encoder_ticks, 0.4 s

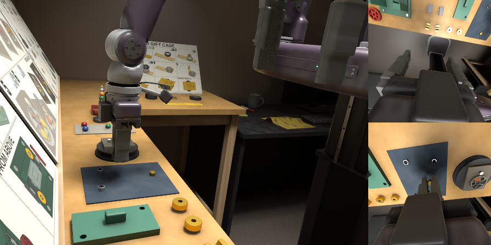R joints -11 56 21 80 0 22 8, 487 -102 52, 1 0 -100, 7 -100 0, 11. L joints 4 4 21 119 0 36 -4, 357 211 287, 0 0 -100, 0 -100 0, 94. Torso joints 879. Base. Camera 600 475 304, -39 -88 -28, -92 37 10
1917,2685,2291,2955,2046,2304,2135,11,2094,2092,2287,3405,2048,2457,2001,94,879,0,0,2048

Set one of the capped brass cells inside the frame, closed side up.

2042,2599,2318,3040,2042,2286,2040,7,2094,2093,2286,3404,2048,2457,2001,94,879,0,0,2048
